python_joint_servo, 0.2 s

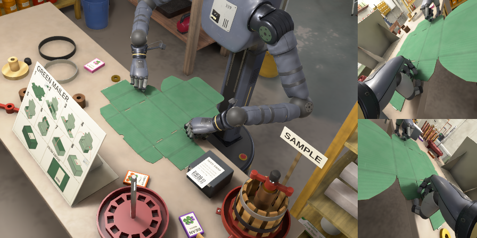R joints 20 46 -48 117 52 -47 -10, 427 -95 -1, 9 14 -99, 51 84 17, 8, tips 17 30 107, 18 63 108, 6 44 75, -10 40 66, -22 39 59. L joints -12 38 2 118 66 -63 -39, 405 240 -1, 11 -13 -99, -62 77 -17, 7, tips 16 -31 107, 18 -62 108, 6 -44 74, -10 -40 66, -21 -39 60. Torso joints 689. Base. Camera 1146 917 1140, -47 -50 -73, -79 61 10
right.servo_j([0.355, 0.807, -0.832, 2.041, 0.915, -0.818, -0.174])
right.gripper.move(0.008)
right.move_thumb(0.017, 0.030, 0.107)
right.move_index(0.018, 0.063, 0.108)
right.move_middle(0.006, 0.044, 0.075)
right.move_ring(-0.010, 0.040, 0.066)
right.move_little(-0.022, 0.039, 0.059)
left.servo_j([-0.217, 0.660, 0.028, 2.061, 1.152, -1.098, -0.685])
left.gripper.move(0.007)
left.move_thumb(0.016, -0.031, 0.107)
left.move_index(0.018, -0.062, 0.108)
left.move_middle(0.006, -0.044, 0.074)
left.move_ring(-0.010, -0.040, 0.066)
left.move_little(-0.021, -0.039, 0.060)
torso.move(0.689)
base.move(0.000, 0.000, 0.000)

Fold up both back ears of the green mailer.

right.servo_j([0.355, 0.787, -0.839, 2.033, 0.903, -0.818, -0.166])
right.move_thumb(0.018, 0.031, 0.107)
right.move_index(0.017, 0.062, 0.108)
right.move_little(-0.021, 0.039, 0.059)
left.servo_j([-0.210, 0.647, 0.010, 2.051, 1.145, -1.091, -0.685])
left.move_thumb(0.018, -0.031, 0.108)
left.move_middle(0.006, -0.044, 0.075)
left.move_little(-0.021, -0.040, 0.060)
